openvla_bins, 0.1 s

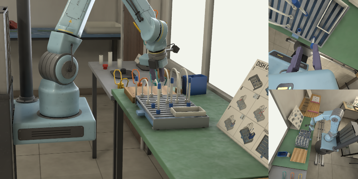R 102 -44 1704, 16 87 46, 79 17 -59, 30. Base. Camera 538, 2 -97 -25

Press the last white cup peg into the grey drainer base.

124 120 139 129 122 127 105 128 128 128
